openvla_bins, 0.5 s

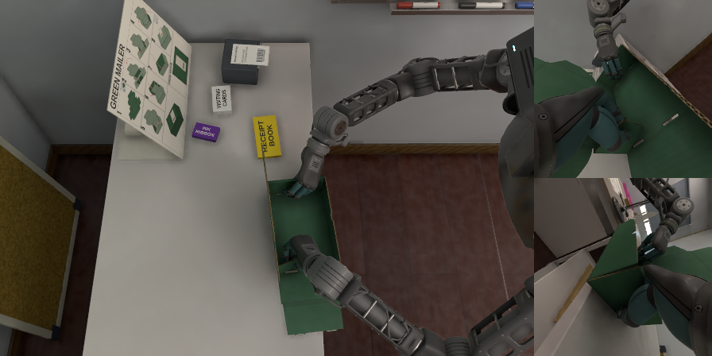R 73 34 1487, -56 47 69, -1 82 -57, 3, tips 12 35 123, 20 51 124, 5 55 124, -13 59 121. L 74 212 1371, -33 44 83, 17 90 -41, 0, tips 16 -33 122, 21 -45 124, 5 -43 123, -12 -42 119. Base. Camera 2147, 0 -44 -90

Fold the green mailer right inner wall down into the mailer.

140 117 111 128 133 138 0 128 128 128 128 128 128 128 128 128 128 128 128 131 125 128 128 132 138 0 128 128 128 128 128 128 128 128 128 128 128 128 128 128 128
